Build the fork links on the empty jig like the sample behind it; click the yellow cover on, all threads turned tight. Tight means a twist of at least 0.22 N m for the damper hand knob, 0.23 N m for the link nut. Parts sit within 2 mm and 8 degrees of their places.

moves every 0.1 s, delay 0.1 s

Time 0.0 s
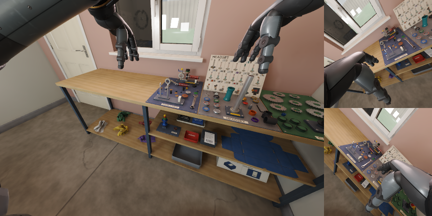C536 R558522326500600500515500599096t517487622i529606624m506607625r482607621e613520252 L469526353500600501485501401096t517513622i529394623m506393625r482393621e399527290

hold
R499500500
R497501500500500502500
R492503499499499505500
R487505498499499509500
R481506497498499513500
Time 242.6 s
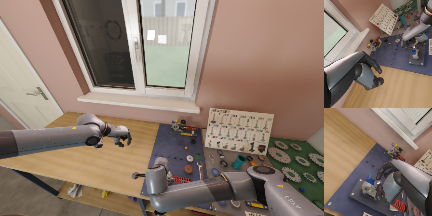C536 R497660319499600500523500597004t511532608i525561610m506545564r486542556e581602283 L450630342500600501421501438003t517468623i525440625m506456575r487460566e378546264

Rt501494500i500506500m500499502r500499502
Rt504496500m500500506r500499505
Rt504498500i500502499m500498507r500498508
Rt504500500m500499507
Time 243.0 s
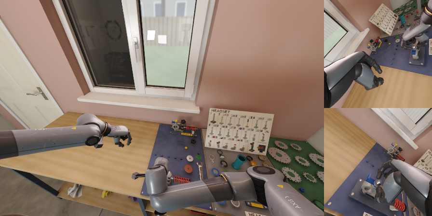C536 R497660319499600500523500597011t512527608i526566610m506544566r487541558e581602283 L450630342500600501421501438003t517468623i525440625m506456575r487460566e378546264

R500497500t503501500m500500505r500499505
R501489500m500501504r500500503 L500500499
R505481502500498500500
R513477504500496500500
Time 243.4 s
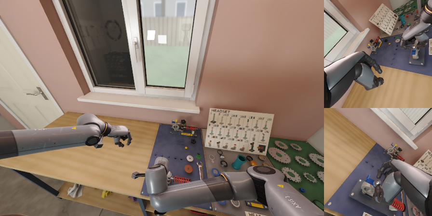C536 R497658319499600500523500597011t517527608i526566609m506544573r487540565e581602283 L450630342500600501421501438003t517468623i525440625m506456575r487460566e378545264

R523480507500494500500t500496500i500504500e527481499
R535489511500490500500t500491500i501509500
R544500514500487499500t500487502i501513502
R548510515500484499500
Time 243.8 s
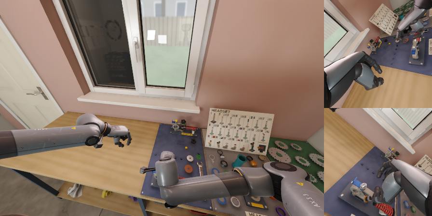C536 R506650322499600501514500599016t517524608i526569609m506544575r487540566e593594282 L450629342500600501421501438003t517468623i525440625m506456575r487460566e379545264

R549518515500483500500e542475472
R546524515500482500500i500502500e534478473
R542529514500483500500e525485476
R539535512500484500500e517492480
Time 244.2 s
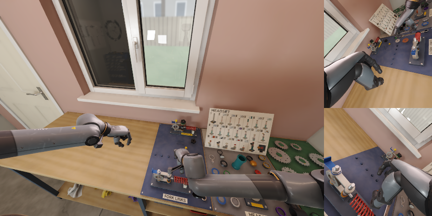C536 R526657329500600501489499599031t517514610i527579611m506544575r487540566e610584271 L449629342500600501421501438003t517468623i525440625m506456575r487460566e378545264

R535538511500486500500e510499485
R527539508500489501500e503507491
R519538506500493501500e499513494
R510531503e496515497
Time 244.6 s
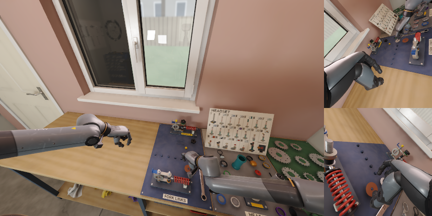C536 R542674334500600500468500595031t517514610i527579610m506544575r487540566e614585264 L449629342500600501421501438003t517468623i525440625m506456575r487460566e378545264

R503521501
R500511500
R500503500
hold
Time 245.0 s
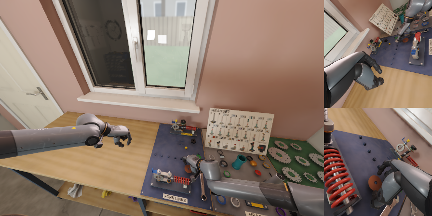C536 R544682335500600500466500594031t517514610i527579610m506544575r487540566e613588263 L449629342500600501421501438003t517468623i525440625m506456575r487460566e378545264

hold
R499500501500499500500
R498502502500498500500
R498504502
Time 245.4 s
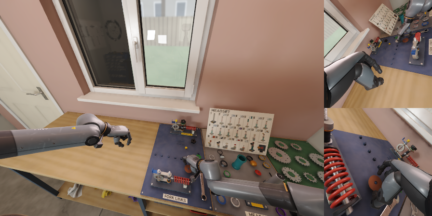C536 R544682335499600501465499594031t517514610i527579610m506544575r487540566e613589264 L449629342500600501421501438003t517468623i525440625m506456575r487460566e378545264

R499505500
R501505500 L500500500
R501503500
hold
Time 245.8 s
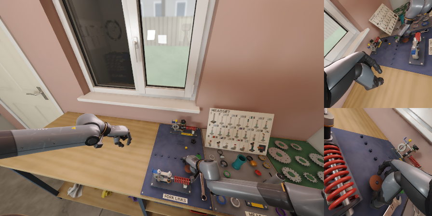C536 R544684335499600500465499594031t517514610i527579610m506544575r487540566e612590264 L449629342500600501421501438003t517468623i525440625m506456575r487460566e378545264

hold
Rt501502498i500497498
Rt500504498i499495499
hold
Rt500505499
Rt501502500i500498499
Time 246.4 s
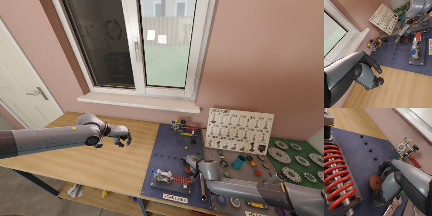C536 R543684335499600501465499594027t517516608i527576610m506544575r487540566e612590264 L449629342500600501421501438003t517468623i525440625m506456575r487460566e378545264

R500501500t501504499i500496498m500500498r500500498
Rm500500497r500500497
Rt501505499
Ri500496499m500500497r500500497
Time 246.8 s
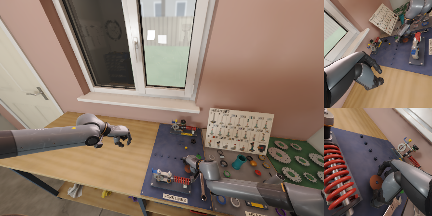C536 R543684335499600501465499594026t517517608i527575609m506544572r487540564e612590264 L449629342500600501421501438003t517468623i525440625m506456575r487460566e378545264

Ri500495499m500500497
Rt501506499m500500497r500500497
R500499500
R499491499t501507499i500493499m500500497r500501497
R497480498
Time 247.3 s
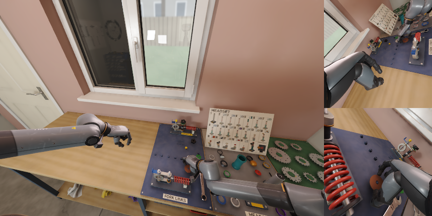C536 R543684335499600500465499594026t517517608i527576609m506544569r487540561e612590264 L449629342500600501421501438003t517468623i525440625m506456575r487460566e378545264

R490468495500498500500
R482461490500496500500t501508498i499492497m500500497r500501498
R475460486500495500500e504477507
R471461484500494500500e501479509
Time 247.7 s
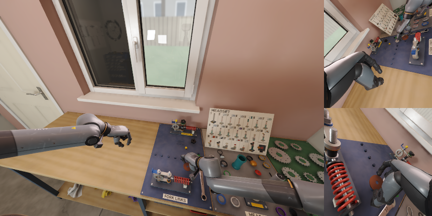C536 R538670332499600501461499592026t517517608i527575609m506544565r487542558e615581265 L449629342500600501421501438003t517468623i525440625m506456575r487460566e378545264

R468464483500494500500e498483511
R466468481500494500500e495489512
R464472480500494500500
R465477481500495500500
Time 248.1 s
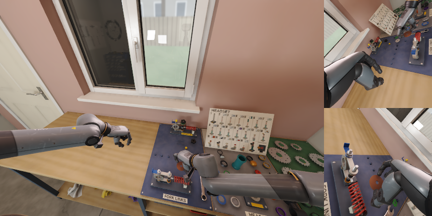C536 R524655324499600501453499588026t517517608i527575609m506544564r487542557e614576270 L449630342500600501421501438003t517468623i525440625m506456575r487460566e378545264

R470487483499496500500
R476497487
R485506492
R492511495
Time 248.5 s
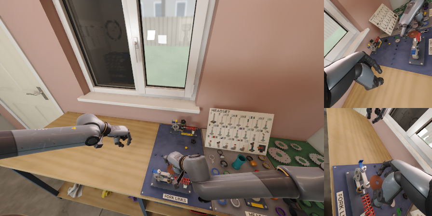C536 R512651318500600500449499586026t517517608i527575609m506544564r487542557e609579275 L450630342500600501421501438003t517468623i525440625m506456575r487460566e378545264

R498508498
R500503499
hold
hold
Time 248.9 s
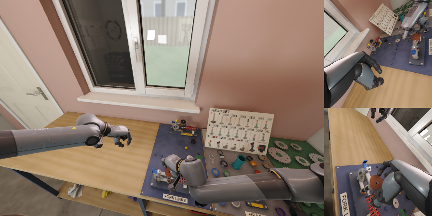C536 R511654317500600500449499586026t517517608i527575609m506544564r487542557e608581275 L449629342500600501421501438003t517468623i525440625m506456575r487460566e378545264

R500500500500500501500
R501501501499500504500
R501502501499500505500
R501503500
R501504500
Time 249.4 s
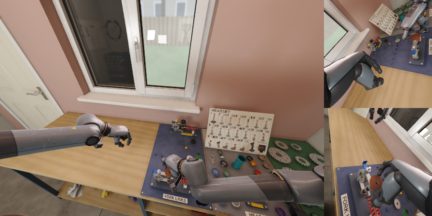C536 R511654317495600500449498586026t517517608i527575609m506544564r487542557e610581273 L449630342500600501421501438003t517468623i525440625m506456575r487460566e378545264

R500504500
hold
R500501500
hold
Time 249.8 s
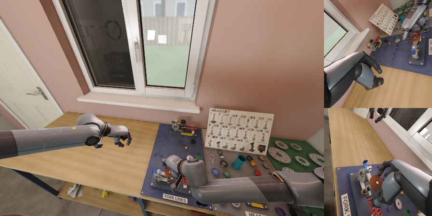C536 R511656317495600499449498586026t516517608i527575609m506544564r487542557e610582273 L449630342500600501421501438003t517468623i525440625m506456575r487460566e378545264

hold
hold
R500506500
R500511500e497503502
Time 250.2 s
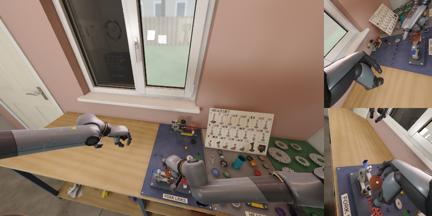C536 R511657317495600500449498586026t516517608i527575609m506544564r487542557e610583272 L449630342500600501421501438003t517468623i525440625m506456575r487460566e378545264

R500513499e497504502
R500511500e497506500
R500507500t502508499m500501499r500501499e498505499
R500503500e499502500
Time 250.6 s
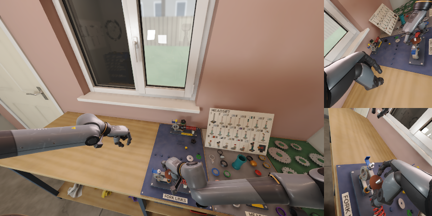C536 R511661317495600499449498586026t516517608i527575609m506544564r487542557e609584273 L449629342500600501421501438003t517468623i525440625m506456575r487460566e378545264

Re500501500
R500500499
Rt502506499i499494498
Rt501502500i500498500
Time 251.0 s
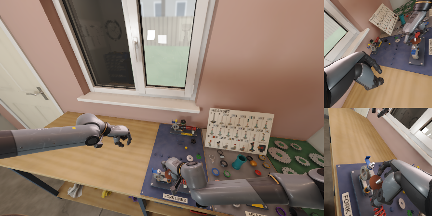C536 R511661317495600499449498586026t517517608i527575609m506545563r486543556e609585273 L449629342500600501421501438003t517468623i525440625m506456575r487460566e378545264

Rt500499500i500501500
Rt500498500i500502500
Rt500497500i500503500
Rt500497501i500503501
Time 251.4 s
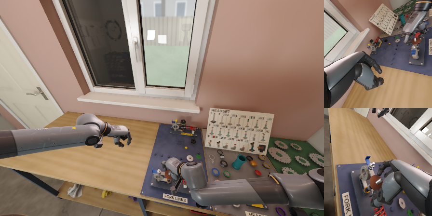C536 R511661317495600499449498586029t517515608i527577609m506545563r486543556e609585273 L449629342500600501421501438003t517468623i525440625m506456575r487460566e378545264

Rm500499504r500498504
Rm500498507r500497506
R501499501m500499508r500498507
R503495503m500500507r500499506
R508491508t501502499i500498499m500501506r500500505
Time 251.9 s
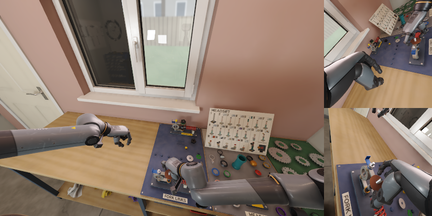C536 R511661317495600499449498586030t517514609i527579610m506543569r487540562e609585273 L449629342500600501421501438003t517468623i525440625m506456575r487460566e378545264

R518494517500501499500t501502500m500500503r500500503
R527499525500503499500t501502499m500500502
R534506532500505499500i500499500m500499500
R538512535500506499500t500500499m500500501
